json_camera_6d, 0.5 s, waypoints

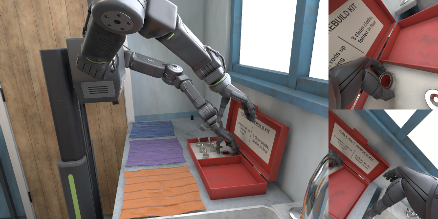R 217 28 677, 5 96 29, 99 -7 8, 81, tips 13 -10 103, 18 89 104, 3 90 105, -11 90 102, -24 88 86. L 279 194 979, 5 96 28, -87 -10 48, 52, tips 13 -6 105, 20 -71 105, 5 -72 105, -8 -34 55, -18 -33 49. Base. Camera 514, -5 -96 -28
{"right": {"position": [0.217, 0.028, 0.677], "rotation": [-0.097, -0.281, 0.955, 0.994, -0.073, 0.080], "gripper": 0.081, "thumb": [0.013, -0.010, 0.103], "index": [0.018, 0.089, 0.104], "middle": [0.003, 0.090, 0.105], "ring": [-0.011, 0.090, 0.102], "little": [-0.024, 0.088, 0.086]}, "left": {"position": [0.279, 0.194, 0.979], "rotation": [-0.490, 0.271, -0.828, -0.870, -0.099, 0.483], "gripper": 0.052, "thumb": [0.013, -0.006, 0.105], "index": [0.020, -0.071, 0.105], "middle": [0.005, -0.072, 0.105], "ring": [-0.008, -0.034, 0.055], "little": [-0.018, -0.033, 0.049]}, "base": [0.000, 0.000, 0.000]}

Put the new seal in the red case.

{"right": {"position": [0.217, 0.027, 0.677], "rotation": [-0.097, -0.280, 0.955, 0.994, -0.073, 0.079], "gripper": 0.081, "thumb": [0.013, -0.010, 0.103], "index": [0.018, 0.089, 0.104], "middle": [0.003, 0.090, 0.105], "ring": [-0.011, 0.090, 0.102], "little": [-0.024, 0.088, 0.086]}, "left": {"position": [0.275, 0.146, 0.965], "rotation": [-0.490, 0.270, -0.829, -0.870, -0.098, 0.483], "gripper": 0.053, "thumb": [0.012, -0.006, 0.105], "index": [0.020, -0.071, 0.105], "middle": [0.005, -0.071, 0.105], "ring": [-0.008, -0.034, 0.055], "little": [-0.018, -0.033, 0.049]}, "base": [0.000, 0.000, 0.000]}
